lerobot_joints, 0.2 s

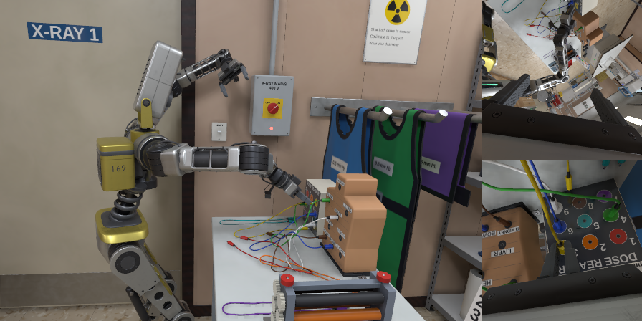R joints 103 51 -118 104 -143 65 96, 589 -304 965, 73 -30 -61, 38 93 0, 11. L joints 143 20 -118 48 0 94 -111, 438 46 1391, -10 -78 -62, 51 -58 64, 110. Torso joints 399. Base. Camera -197 -1172 1385, 47 85 -23, 88 -48 4
{"right_j1.pos": 102.5, "right_j2.pos": 50.6, "right_j3.pos": -117.8, "right_j4.pos": 104.0, "right_j5.pos": -142.9, "right_j6.pos": 65.0, "right_j7.pos": 96.0, "right_grip.pos": 10, "left_j1.pos": 143.0, "left_j2.pos": 19.6, "left_j3.pos": -118.2, "left_j4.pos": 48.2, "left_j5.pos": 0.1, "left_j6.pos": 93.5, "left_j7.pos": -111.2, "left_grip.pos": 100, "t1.pos": 398.7, "forward.pos": 0.0, "left.pos": 0.0, "turn_left.pos": 0.0}

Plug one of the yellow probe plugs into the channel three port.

{"right_j1.pos": 102.6, "right_j2.pos": 49.3, "right_j3.pos": -117.2, "right_j4.pos": 101.2, "right_j5.pos": -139.8, "right_j6.pos": 64.8, "right_j7.pos": 94.3, "right_grip.pos": 0, "left_j1.pos": 142.9, "left_j2.pos": 19.6, "left_j3.pos": -118.2, "left_j4.pos": 48.2, "left_j5.pos": 0.1, "left_j6.pos": 93.6, "left_j7.pos": -111.3, "left_grip.pos": 100, "t1.pos": 398.7, "forward.pos": 0.1, "left.pos": -0.1, "turn_left.pos": 0.0}
